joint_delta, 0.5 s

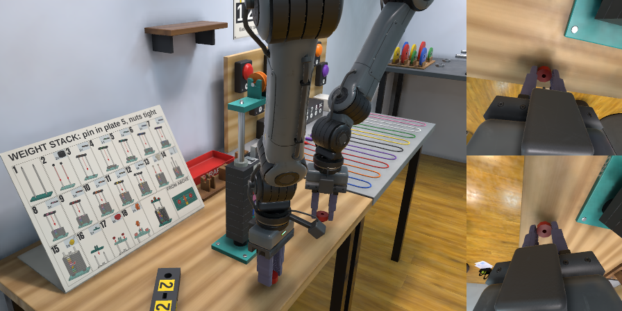R joints -7 15 -67 53 1 -37 -47, 87 -125 44, 0 0 -100, 91 42 1, 30. L joints -12 6 -47 44 6 -31 45, 83 124 25, 0 0 -100, 1 -100 0, 30. Torso joints 771. Base. Camera -255 704 577, 55 -74 -40, -80 -60 0

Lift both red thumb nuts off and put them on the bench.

R523445497378500563499512 L509490500472499514501512
